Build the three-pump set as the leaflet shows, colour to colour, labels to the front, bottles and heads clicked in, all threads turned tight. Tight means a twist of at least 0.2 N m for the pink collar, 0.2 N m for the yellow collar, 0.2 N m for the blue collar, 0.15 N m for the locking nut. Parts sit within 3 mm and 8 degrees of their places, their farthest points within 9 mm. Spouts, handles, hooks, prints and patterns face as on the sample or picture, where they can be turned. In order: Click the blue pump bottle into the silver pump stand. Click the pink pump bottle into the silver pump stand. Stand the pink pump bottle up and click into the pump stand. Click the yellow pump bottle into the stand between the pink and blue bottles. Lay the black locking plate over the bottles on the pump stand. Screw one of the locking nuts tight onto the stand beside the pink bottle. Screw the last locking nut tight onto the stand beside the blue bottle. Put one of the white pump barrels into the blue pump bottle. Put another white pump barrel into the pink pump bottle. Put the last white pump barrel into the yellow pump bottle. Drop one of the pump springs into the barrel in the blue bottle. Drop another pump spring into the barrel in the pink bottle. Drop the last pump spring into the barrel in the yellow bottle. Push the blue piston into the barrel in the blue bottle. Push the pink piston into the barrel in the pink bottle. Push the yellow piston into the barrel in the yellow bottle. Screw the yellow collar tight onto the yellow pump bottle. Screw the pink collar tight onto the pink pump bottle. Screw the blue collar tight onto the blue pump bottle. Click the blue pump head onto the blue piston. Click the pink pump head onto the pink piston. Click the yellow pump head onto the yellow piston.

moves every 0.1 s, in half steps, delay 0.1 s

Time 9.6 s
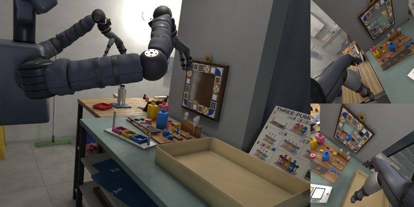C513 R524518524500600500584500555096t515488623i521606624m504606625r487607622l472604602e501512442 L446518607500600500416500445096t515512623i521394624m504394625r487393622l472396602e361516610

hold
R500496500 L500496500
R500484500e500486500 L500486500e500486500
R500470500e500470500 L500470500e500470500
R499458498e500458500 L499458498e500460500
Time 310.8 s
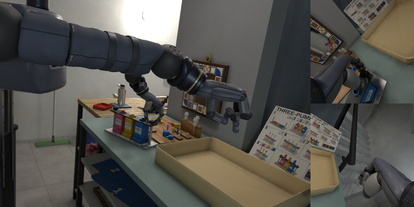C513 R553538389543590499590457496000t521544580i518547624m506544575r490540566l478539560e440501350 L508580523500600501404500472023t515473624i523434625m506435625r490460566l478461559e467501589

L500500500498506501500t500496500i500504500
L500500500500504500500t500496500i500504500m500501500
L499502498500504500500t501491498i499504499m500505498r500500499l501500499
L499506498500506500500t502481494i499508497m499509496r500500497l501500497
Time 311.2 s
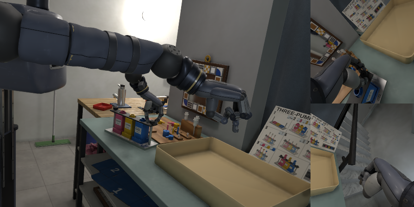C513 R553538389543590499590457496000t521544580i518547624m506544575r490540566l478539560e440501350 L508580523500600500403500475019t515471625i524437626m506437626r490460566l478461559e466500590

L498510501500506500500
L498514501500506500500r500500497l501500497
L500518500500510500500t501481493i499509497m500509496r500500497
L500518500501534502500t502478491i498511496m500511495l500500498e484494517
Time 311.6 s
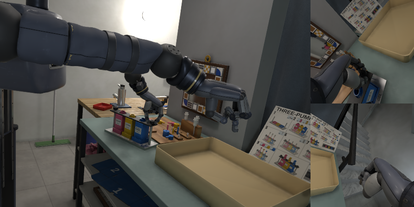C513 R552538389543590499590457496000t521544580i518547624m506544575r490540566l478539560e440500350 L507580523501600500402501480016t516469624i524437625m505438625r490460562l479461556e465501590

L501518502501562502500t502476491m500512495r500500497l500500498e467492531
L500518500501576502500t501476491i498512496l500500498e459496537
L499518498501578502500r500499497l500499498e459502537
L499518498499578503500l500499498e464506530
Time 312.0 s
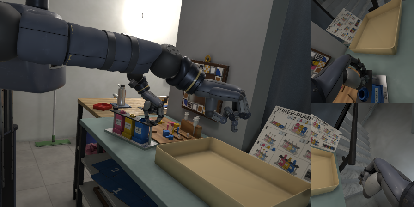C513 R552538389543590499590457496000t521544580i518547624m506544575r490540566l478539560e440501350 L508581523500600501403500524014t523467623i523437625m505440624r490460559l479460553e459498597

L498518496498574501500t495477491r500499498e476496519
L498516496500548500500e492494506
L495516496500520500500r499499499l500499499
hold
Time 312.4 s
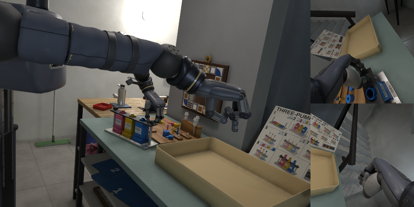C513 R553538389543590499590457496000t521544580i518547624m506544575r490540566l478539560e440501350 L508581523500600501421500561011t528466622i523437625m505443623r490459557l479459552e454497601

L495516496
Lt495484495i499509498m501505498r500499499
L495512496t497495498i500503499m500502499r501500500
L495510496t500501500i500499500m500499500e500514500
L495506494t499502500i500498500m500498500r500501500e496518505
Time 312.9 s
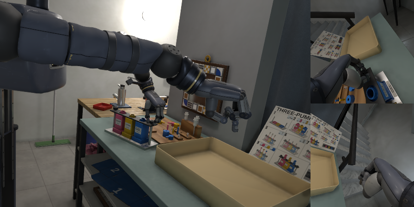C513 R553538389543590499590457496000t521544580i518547624m506544575r490540566l478539560e440500350 L508581524500600500421500561011t529466622i523436625m505443623r490458556l478459551e453497601

L495500494t499503500i500497500m500496500e496512505
L495496494t499504501i500496500m500495501
L496494493500494500500t499504501m500495501
Re499500498 L497496495500462500500i500500499e497538504
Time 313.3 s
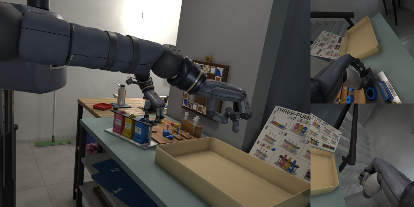C513 R553538389543590499590457496000t521544580i518547624m506544575r490540566l478539560e440501350 L508580523500600500421500562018t529469622i523433625m504440623r490459556l478459551e453499602

L497500499500428500500t500501500i500501500m500498500e504560495
L500500504500406500500i500501500
L503500501502396499500m500501500
L504500498502390499500
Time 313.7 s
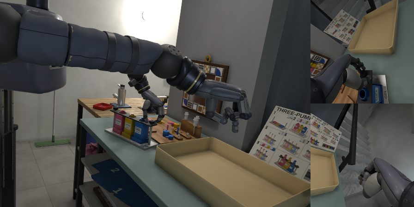C513 R553538389543590499590457496000t521544580i518547624m506544575r490540566l478539560e440501350 L507580523499600500401499511022t528471622i523432625m504436624r490459556l478459551e455508600

L501500497502390499500t494502501i500499500m501497500r500502502l500502504e573528424
L499498498502418499500t491504502m501495501r500501506l500501503e558508434
L500498500502462499500t490504501i501499500l500500504
L499500503t493503501i501499501m501497501r500500504l501501504
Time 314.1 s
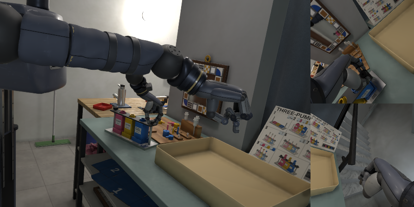C513 R553538389543590499590457495000t521544580i518547624m506544575r490540566l478539560e440501350 L508580522500600499414500449025t523473623i523432625m505433624r490460559l478460554e468513587

Ll501501504
Lt498501500r500500502l501501503
Lr500500502l500500502
Lt499495500i500506500m500504500r500499503
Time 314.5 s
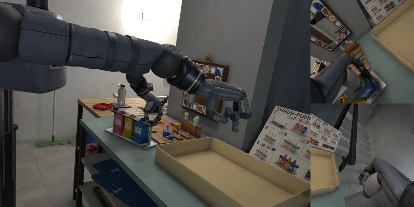C513 R553538389543590499590457496000t521544580i518547624m506544575r490540566l478539560e440501350 L507580523500600500416500446030t516476624i524431626m506431625r490460563l479461558e469513586

L502500499500502500500t499496500l500500501
L500500500500504500500t499496500i500505499m500504500
L500502500500506500500t499500500m500499500
L500502500500512500500t500493498i499504499m500502499r500500499l500500499
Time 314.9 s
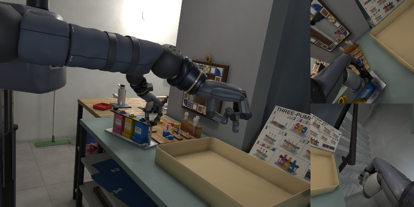C513 R553538389543590499590457496000t521544580i518547624m506544575r490540566l478539560e440501350 L508580523500600500415500447021t515472624i524437625m506435625r490460566l479461560e469512586

L500500500500536500500t501485496i499508498m500506498r500500497l500500497
L498500501500560500500t501489497i499506499m500505499l501500497e462482545
L499500503500572500500t500488497i499506498m500503499r500500497
L499498503500568500500t499486496i499507498m500504499r500500497l501499498
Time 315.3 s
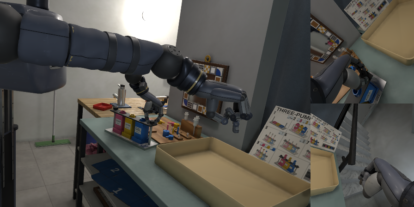C513 R553538389543590499590457496000t521544580i518547624m506544575r490540566l478539560e440501350 L508580522500600500403500476017t517470624i524438625m506437624r490460563l479461557e464511591

L501498502499542498500t498485495i499508497m500504498l501500498
Lt495484495i499510497r500500497l500500498
Lt494482494i498513496m500505498r500500497l500500498
Lt494481493m500505498l500500498
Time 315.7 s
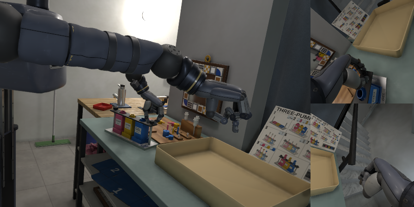C513 R553538389543590499590457496000t521544580i518547624m506544575r490540566l478539560e440501350 L508580523500600500400500502016t520469624i524438625m506439624r490460560l479461554e458509597

Lt495487496i499508498m500503499
L500500500t499496499i500502499m500501499r500500501l500500501
Lt500501500i500499500m500499500
Lt500502500i500498500m500497500
Lt499503500i500497500m500496500
Lt499504500i500496500m500495500
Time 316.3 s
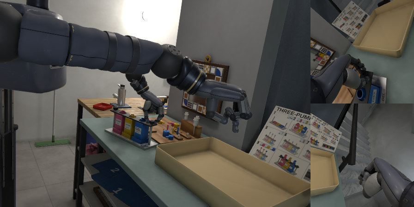C513 R553538389543590499590457496000t521544580i518547624m506544575r490540566l478539560e440501350 L508580523501600500400501501019t521471624i523436625m506438624r491460560l479460554e458509597

Lm500497500
Lt498502500i500497500m500498501r500500502l500500502
L500496500t496501500i500498500m500498501r500499503l501501502
L500484500t496501500m500498501r500500504l501501503
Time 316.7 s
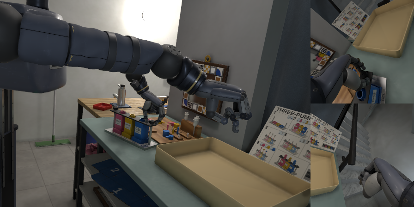C513 R553538389543590499590457496000t521544580i518547624m506544575r490540566l478539560e440501350 L508580523501600500400501502027t520475624i523432625m506433624r491460560l479460555e458509597

R500500500 L500472509i500499500m500498501r499500503
L499472541501502502500l500500502e464478530
L500480574501506502500t499501500r500500502e434478550
L500490599500508500500l500500501e411486558
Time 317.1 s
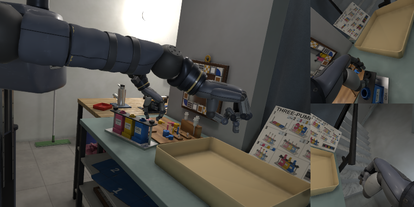C513 R553539389543590499590457495000t521544580i518547624m506544575r490540566l478539560e440501350 L508575526500600500400500502030t516476624i523430625m506431625r490460564l479461558e455506600

L498496609498508501500r500500501l500500501e403492553
L499498611498510501500e402496545
L501498610500510500500e409498537
L503498609502510499500
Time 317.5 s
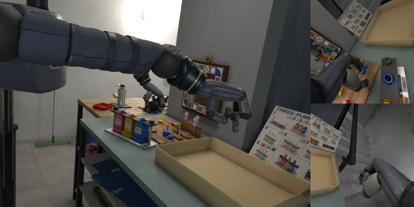C513 R553538389543590499590457496000t521544580i518547624m506544575r490540566l478539560e440501350 L508574549499600500400499509031t516476624i523430625m506430625r490460566l479461559e434504612

L503498609500510500500
L501498610500510500500
L501498610500510500500
L501498610502510499500
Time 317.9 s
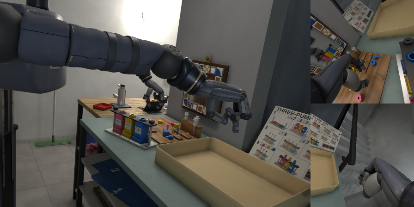C513 R553538389543590499590457496000t521544580i518547624m506544575r490540566l478539560e440501350 L508574573500600500401500516031t516476624i523430625m506430625r490460566l479461559e418504616

L501498610502510499500
L501498606500510500500
L501498597500508500500
L501498576
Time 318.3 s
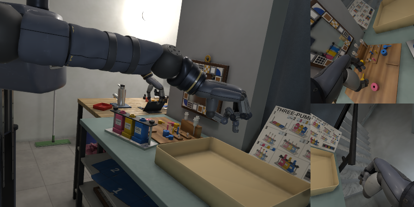C513 R553538389543590499590457496000t521544580i518547624m506544575r490540566l478539560e440501350 L509573596500600500403500523031t516476624i523430625m506430625r490460566l479461559e410504617

L500500552
L500500525
L501500506500502500500
hold
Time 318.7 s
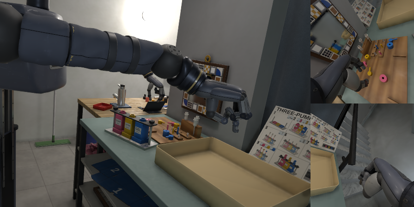C513 R553538389543590499590457496000t521544580i518547624m506544575r490540566l478539560e440501350 L509573609500600500403500524031t516476624i523430625m506430625r490460566l479461559e409504617

L499500498
B500500498
B500500490
B500500476
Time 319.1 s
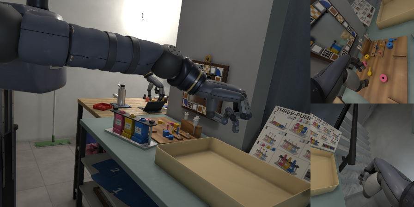C513 R553538389543590499590457496000t521544580i518547624m506544575r490540566l478539560e440501350 L509573609500600500403500525031t516476624i523430625m506430625r490460566l479461559e410504617

R500500496 L503498496 B500500459
R498502492 B500500446
L502498495 B500500437
L500498496 B500500431
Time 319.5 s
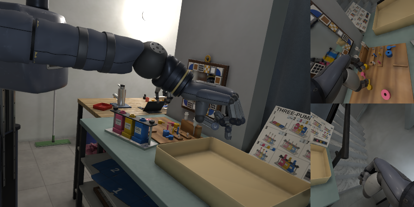C513 R542538371542590494589457486000t521544580i518547624m506544575r490540566l478539560e425501345 L523573594500600499407500536031t516476624i523430625m506430625r490460566l479461559e425504614

R497498499 B500500430
L500500500 B500500432
B500500439
R501500502 B500500449
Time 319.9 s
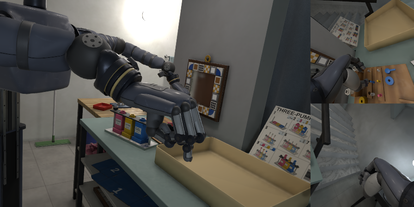C513 R516538340540590485584457467000t521544580i518547624m506544575r490540566l478539560e396501339 L544573563500600500416500554031t516476624i523430625m506430625r490460566l479461559e452504602

L499500503 B500500463
R502500504 B500500479
R503498505 L498502505
R505498504 L499502507
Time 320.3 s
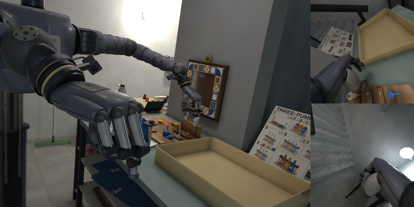C513 R498539325538590481580457458000t521544580i518547624m506544575r490540566l478539560e379501339 L552573543500600500423500564031t516476624i523430625m506430625r490460566l479461559e466504593

hold
R500500500
hold
hold
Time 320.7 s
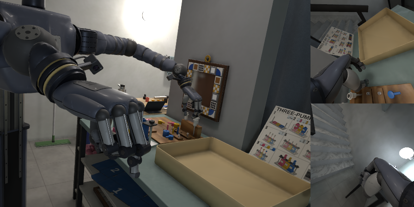C513 R499538326538590481580457458000t521544580i518547624m506544575r490540566l478539560e380501339 L552573544500600500423500564031t516476624i523430625m506430625r490460566l479461559e466504594

hold
hold
L506500515
L514500531500502500500
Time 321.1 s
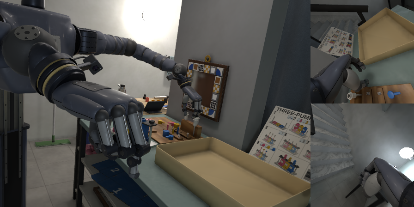C513 R499538326538590481580457458000t521544580i518547624m506544575r490540566l478539560e380501339 L552573544500600500423500564031t516476624i523430625m506430625r490460566l479461559e466504594

L521500550500504500500
L529500564500504500500
L535500576500506500500
L537502580500506500500
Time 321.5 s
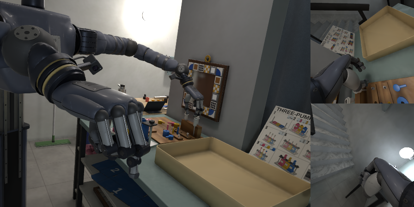C513 R499538326538590481580457458000t521544580i518547624m506544575r490540566l478539560e380501339 L557573554500600500424500565031t516476624i523430625m506430625r490460566l479461559e467504593

L534504573500506500500
L526508559502506499500
L517514536
L507518517
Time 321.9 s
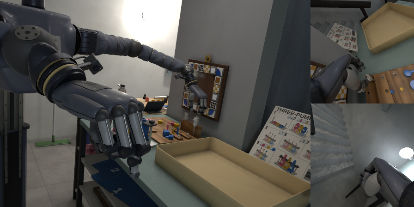C513 R499538326538590481580457458000t521544580i518547624m506544575r490540566l478539560e380501339 L564574569500600499428500569031t516476624i523430625m506430625r490460566l479461559e473505589

L501514506
hold
hold
L499500498
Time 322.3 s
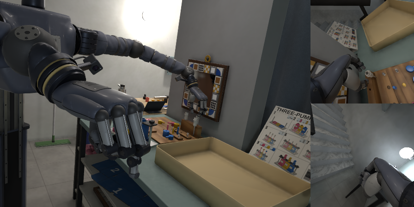C513 R499538326538590481580457458000t521544580i518547624m506544575r490540566l478539560e380501339 L565577572500600500428500569031t516476624i523430625m506430625r490460566l479461559e474505588

hold
hold
L503514492
L504528487
L503532489
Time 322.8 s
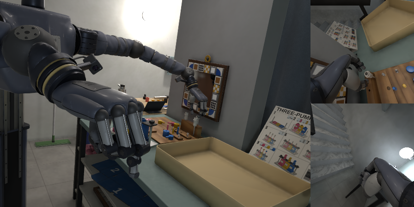C513 R499538326538590481580457458000t521544580i518547624m506544575r490540566l478539560e380501339 L565579570500600500428500569031t516476624i523430625m506430625r490460566l479461559e475506588

L503526496
L500514500
hold
hold
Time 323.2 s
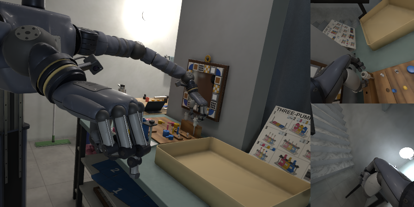C513 R499538326538590481580457458000t521544580i518547624m506544575r490540566l478539560e380501339 L566583569500600500428500569031t516476624i523430625m506430625r490460566l479461559e477507586

hold
Lt499497500i500504500m501504500
Lt499489500i500511500m501511500
Lt500497500i500502500m500502500
Lt500499501i500503500m500503500
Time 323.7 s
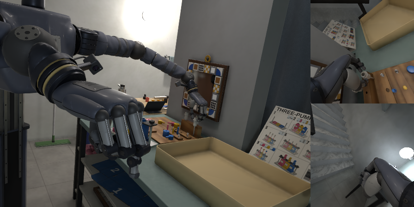C513 R499538326538590481580457458000t521544580i518547624m506544575r490540566l478539560e380501339 L565583569500600500428500569023t515473624i523435626m507435626r490460566l479461559e477507586

Lt501499499i500503499m500503499
Lt501494499i500506499m500506499r500500499l500499499
L500498500t501493498r500500497l501500497
L500486500t500493498l501500497
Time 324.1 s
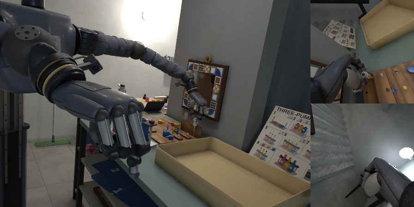C513 R499538326538590481580457458000t521544580i518547624m506544575r490540566l478539560e380501339 L565583569500600500428500569017t515471624i524439625m507439625r490460566l479461559e477507586

L500468500i499503499r500500497l501500497
L500442500m500503498r500500497
L494424497t500495499i500503499m499504498
L468424483500504500500t501494499i500504499r500499498l500499498
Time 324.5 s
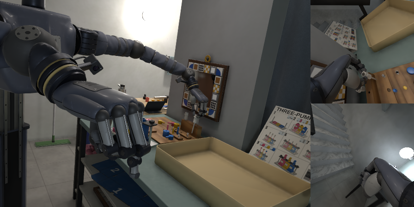C513 R499538326538590481580457458000t521544580i518547624m506544575r490540566l478539560e380501339 L566576569500600500428500569013t515468623i523440625m507440625r490460562l479461555e475505588

L440434468498510501500t501492498m500505498r500499498
L421448458498518501500t501491498i499504499m500505498r500499497l500499498
Re499500498 L411462452500528500500l500499498e437508531
L408470449500532500500m500506498r500499498e442512523
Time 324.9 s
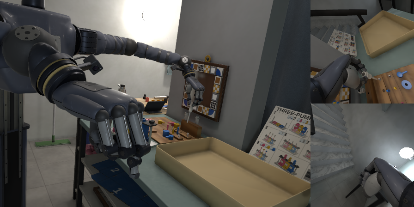C513 R499538326538590481580457458000t521544580i518547624m506544575r490540566l478539560e380501339 L555562563500600500433500574011t515467623i524441625m506440625r490459559l479460553e463504595

L408474449498534501500i499505499r500499498l500499499
L407478447498534501500l500499499
L407480447499534503500
L405478448499536503500
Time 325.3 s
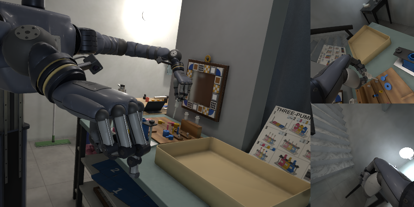C513 R499538326538590481580457458000t521544580i518547624m506544575r490540566l478539560e380501339 L535556553501600500453500588011t515467624i524441625m506440625r490458557l478458551e451506600

L405478448499536503500t501490497i499506498r499499499
L407480447498534501500e467510506
L407482447498534501500e469512505
L411486452499528503500e471510504
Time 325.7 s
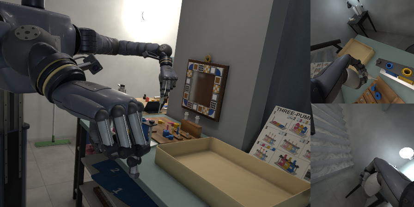C513 R499538326538590481580457458000t521544580i518547624m506544575r490540566l478539560e380501339 L517552543501600501474500596010t516467624i524441625m506442625r490457556l478458551e442507602

L423490457499520503500
L448502469498512501500
L468510483
L487510493
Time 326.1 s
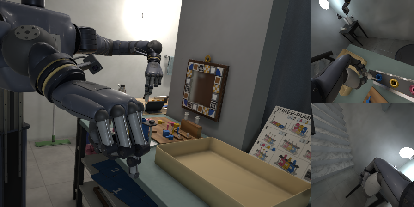C513 R499538326538590481580457458000t521544580i518547624m506544575r490540566l478539560e380500339 L498549533501600500492500600010t516467624i524441625m506442625r490457556l478458551e436508603

L497504499499500503500
hold
hold
hold
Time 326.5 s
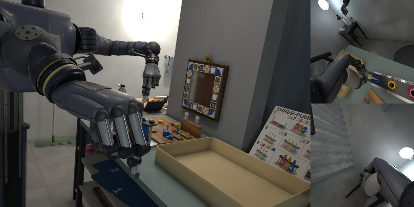C513 R499538326538590481580457458000t521544580i518547624m506544575r490540566l478539560e380500339 L497551532500600500492500600010t516467624i524441625m506442625r490457556l478458551e435508603

L500516500492500493500
L501536502484500486500
L499550503486500487500
L498556501494500492500
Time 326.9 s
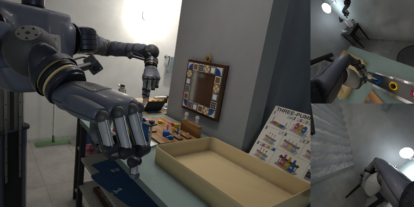C513 R499539326538590481580457458000t521544580i518547624m506544575r490540566l478539560e380500339 L497554532505600494493506600010t516467624i524441625m506442625r490457556l478458551e431510603

L498560501
L500558500e506504499
L500546500e508508498
L500534500
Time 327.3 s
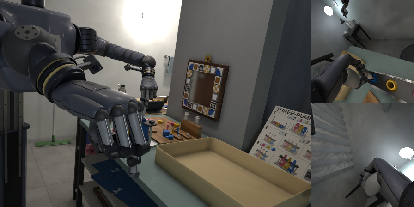C513 R499538326538590481580457458000t521544580i518547624m506544575r490540566l478539560e380500339 L497565532508599491493509599010t516467624i524441625m506442625r490457556l478458551e430510603

L500528500
L498530501
L500528500
L500526500t500490497i499506498m500503499
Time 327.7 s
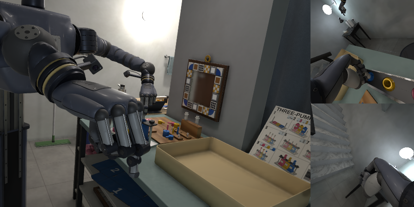C513 R499538326538590481580457458000t521544580i518547624m506544575r490540566l478539560e380501339 L497574532508599491493509599010t516467624i524441625m506442625r490457556l478458551e431511603

L500516500
hold
hold
Lt500495499i499503499m500502500
